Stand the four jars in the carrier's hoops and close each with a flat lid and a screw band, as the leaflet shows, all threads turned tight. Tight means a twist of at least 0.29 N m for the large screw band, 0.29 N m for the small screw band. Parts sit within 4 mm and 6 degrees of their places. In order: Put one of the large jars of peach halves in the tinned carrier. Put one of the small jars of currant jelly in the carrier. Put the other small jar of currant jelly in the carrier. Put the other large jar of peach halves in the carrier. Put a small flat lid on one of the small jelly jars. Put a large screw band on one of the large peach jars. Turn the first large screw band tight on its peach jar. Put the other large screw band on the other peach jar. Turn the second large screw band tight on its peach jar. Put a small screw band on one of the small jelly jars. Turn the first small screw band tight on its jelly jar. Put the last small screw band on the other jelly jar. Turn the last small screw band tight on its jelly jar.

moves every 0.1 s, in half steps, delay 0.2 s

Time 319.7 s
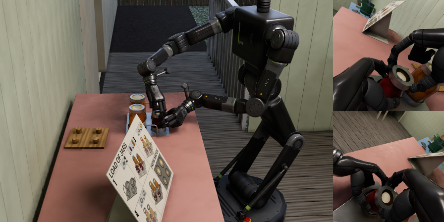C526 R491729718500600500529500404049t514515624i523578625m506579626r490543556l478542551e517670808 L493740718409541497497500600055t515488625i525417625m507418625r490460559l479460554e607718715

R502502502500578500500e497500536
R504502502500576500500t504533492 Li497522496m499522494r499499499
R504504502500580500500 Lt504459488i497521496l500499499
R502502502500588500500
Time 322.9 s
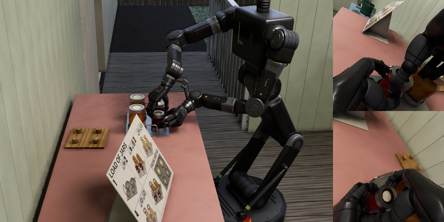C526 R491730718500600501426500433066t515506624i524587625m506587625r490540566l479539559e515668812 L493740717409541496496501600055t515489625i524418625m506419625r490457556l478458551e607717714

R498496500498426500500
R498496500498430500500
R500496500498430500500
R502496500500428500500
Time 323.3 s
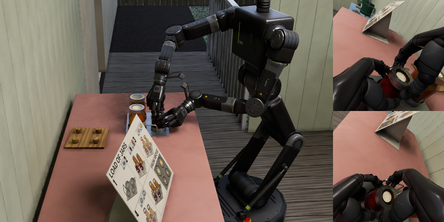C526 R491730718500600501475501403066t515506624i524587625m506587625r490540566l478539559e514664815 L493740717409541496496501600055t515489625i524418625m506419625r490457556l478458551e607717714

R502496498500426500500
R502498498500426500500
R502498498500428500500
R502496500500432500500
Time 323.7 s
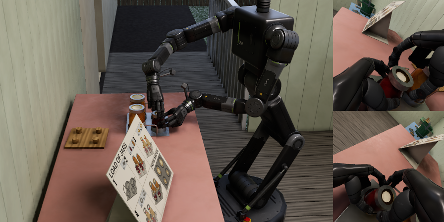C526 R490729718500600501525501403066t515506624i524587625m506587625r490540566l478539559e515667808 L493740718409541496496501600055t515489625i524418625m506419625r490457556l478458551e607717714

R504496500500446500500
R504496500500472500500
hold
hold
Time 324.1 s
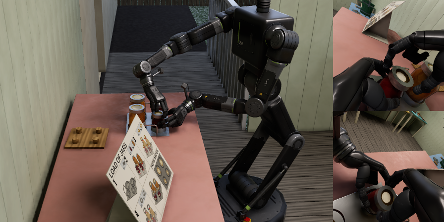C526 R491729717501600500566500425066t515506624i524587625m506587625r490540566l478539559e520665790 L493740717409541496496501600055t515489625i524418625m506419625r490457556l478458551e607717714

hold
R502498500500502502500t500503500i500497500m500497500
R502498500t500509500i500491500m500492500
R502498502500502500500t500512500i500488500m500488500
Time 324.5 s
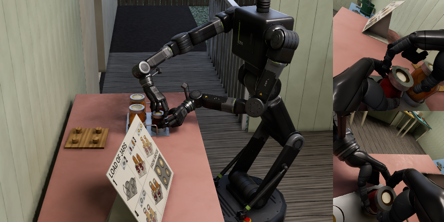C526 R491729718501600500568500427066t515506624i524587625m506587625r490540566l478539559e521665788 L493740717409541496496501600055t515489625i524418625m506419625r490457556l478458551e607717714

R502498502500504500500t500511500i500489500m500489500
R502498500t501510499i500497500m500497499r500500499
Rt502527495i499491499m500491497r500500497l501501498
R502498500500502500500t504542488i498483496m499484494
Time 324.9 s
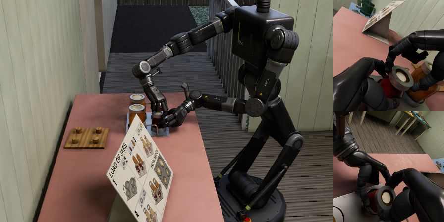C526 R491729717500600500567500426051t515512625i524578626m506579626r490540566l478539559e520665790 L493740717409541497496501600055t515489625i524418625m506419625r490457556l478458551e607717714

R502498500500506500500t504541488i498481496m499482495r500500497l501500497
R502498500500516500500t504543486i498477495m499478493r500500497l500500498
R502498500500530500500l500500498e484504549
R502498500500550500500r500500497l500500498
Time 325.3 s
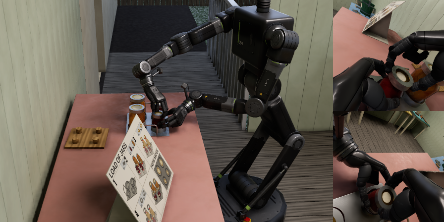C526 R491729718500600500565500424049t515515624i524578625m506579625r490540563l479540557e520665791 L493740717409541497496500600055t516489625i524418625m506419625r490457556l478458551e607717714

R500500500500566500500t504542486i497478495m500479494l500501498
R502500502498574502500t504539488i497479496m500480495r500501497l500501498
R502498502498574502500t504537489i497481496m500481495l500501498e482486565
R502500500500572500500t503534491i498482497m499482496r500501498l500501498
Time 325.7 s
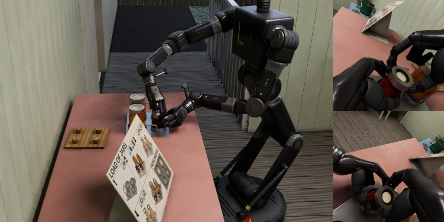C526 R491729717500600501538501407048t515515624i525578625m506579625r490540560l479540554e516667804 L493740717409541497497500600055t516489625i524418625m506419625r490457556l478458551e607717713

R502500500500572498500t503533491m499483495r500501498l500501498e493492530
R502500500500572498500t503532492i498483497e502514522
R502500500500572500500t503531492m500483496r499501499
R502500500500578500500r499502499 Lt503460489i496520497m500520495
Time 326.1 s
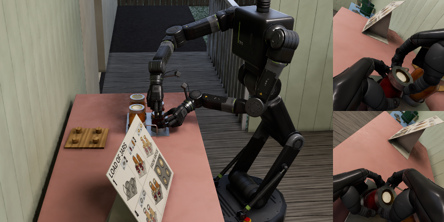C526 R491729718500600501488501401049t515515624i524578625m506580625r490541557l478542552e514664814 L493740718409541497497501600055t515489625i524418625m506419625r490457556l478458551e607717714

R502500500500586500500
R502500500500592500500t504532492
R500500500502602500500t504533491i498482496m499482495
R500500500502610500500e527528424
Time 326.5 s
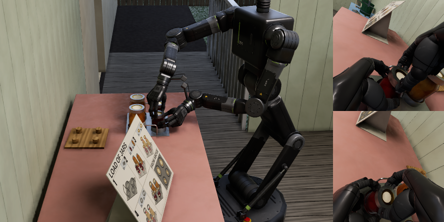C526 R491730718501600500438500421049t514515624i524579625m506580625r490543556l478542551e515668815 L493740718409541497497501600055t515489624i523418625m506419625r490457556l478458551e607718714

R502500500502614500500 Lt504459489i498521497
R502500500502614500500t503534491e539514399
R504502502502614500500e540496391
R504500502504594500500t503535490i498481496e532476404
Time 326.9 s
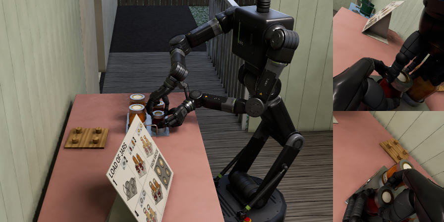C526 R490730717500600499401500484049t515515624i524578625m506579625r490543556l478542551e520674801 L493740718409541497497501600056t515489624i523418625m506419625r490457556l478458551e607717714

R504500502504554500500
hold
hold
Rt502530493i498484497m500485496
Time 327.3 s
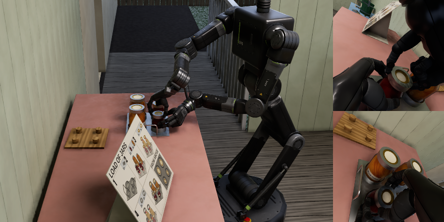C526 R490730717499600500411499546049t516515624i524578625m506579625r490543556l478542551e526672783 L493740717409541497497500600055t515489624i523418625m506419625r490457556l478458551e607718714

R502500502500496498500t500513498i499493499m500493499
R502500502500494498500t499500500i500501500m500501500
R504500502500490500500t500499500i500501500
R504500502500482500500t500499500i500502500m500502500
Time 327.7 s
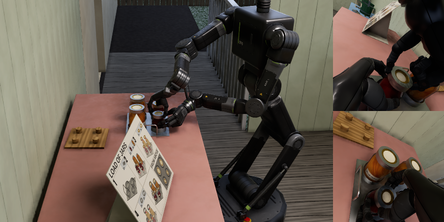C526 R490730717500600500411500546050t516514624i524579625m506579625r490543556l478542551e526672783 L493740718409541497497501600055t515489624i523418625m506419625r490457556l478458551e607718714

R502498502500470500500t499499500i500502500m500502500
R502498500500450500500t499496500i500504500m500504500e474492548
R502496500498430500500t499491500i499509500m500508500r500499502l500500503
R502496500498410498500t499494500i499506500m500506500r500498506l501498505
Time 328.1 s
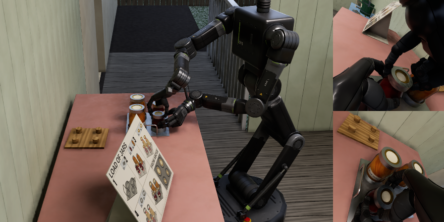C526 R491730718500600500406500535054t516512624i524582625m506582625r490543556l478542551e525672787 L493740717409541496496501600055t515489625i523418625m506419625r490457556l478458551e607718714

R500498502500396498500i499502500m500502500r500498504l501497505e464482591
R502496502500390500500t500501500r500498506l501498504
R502496502498390500500r500499505l500499504e473470578
R502496500498398500500l500500502
